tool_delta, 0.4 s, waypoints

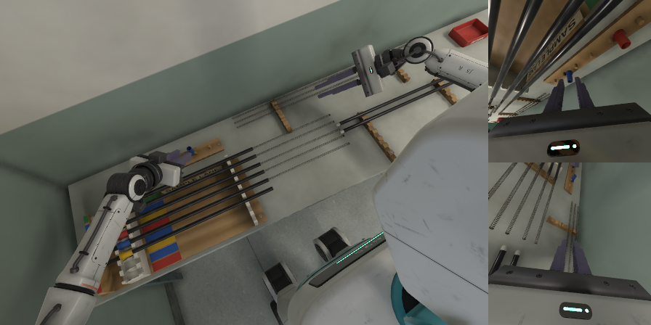R 188 672 512, -80 60 4, -34 -51 79, 17. L -249 702 318, 17 77 62, -96 0 27, 28. Base. Camera 775, -7 92 38, 100 8 0

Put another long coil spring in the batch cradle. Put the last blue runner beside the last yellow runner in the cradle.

R449500505494499494500
